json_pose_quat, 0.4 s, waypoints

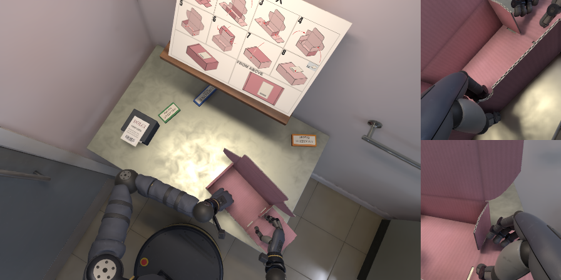R 500 -113 39, 12 65 -75, 99 -14 4, 44, tips 15 18 124, 21 76 125, 4 76 125, -13 77 122, -28 79 109. L 457 67 17, -14 5 -99, -93 34 15, 0, tips 15 -38 125, 21 -52 125, 4 -50 123, -13 -49 122, -28 -51 110. Base. Camera 434 114 1231, 17 13 -98, 63 -78 0
{"right": {"position": [0.500, -0.113, 0.039], "rotation": [0.219, -0.702, -0.617, -0.280], "gripper": 0.044, "thumb": [0.015, 0.018, 0.124], "index": [0.021, 0.076, 0.125], "middle": [0.004, 0.076, 0.125], "ring": [-0.013, 0.077, 0.122], "little": [-0.028, 0.079, 0.109]}, "left": {"position": [0.457, 0.067, 0.017], "rotation": [0.045, 0.573, -0.816, -0.060], "gripper": 0.000, "thumb": [0.015, -0.038, 0.125], "index": [0.021, -0.052, 0.125], "middle": [0.004, -0.050, 0.123], "ring": [-0.013, -0.049, 0.122], "little": [-0.028, -0.051, 0.110]}, "base": [0.000, 0.000, 0.000]}

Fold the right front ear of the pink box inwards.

{"right": {"position": [0.461, -0.170, 0.050], "rotation": [0.255, -0.698, -0.602, -0.292], "thumb": [0.015, 0.018, 0.125], "index": [0.021, 0.075, 0.125], "ring": [-0.013, 0.078, 0.122]}, "left": {"position": [0.456, 0.068, 0.007], "rotation": [0.047, 0.571, -0.816, -0.068], "thumb": [0.018, -0.063, 0.114], "index": [0.020, -0.041, 0.121]}}
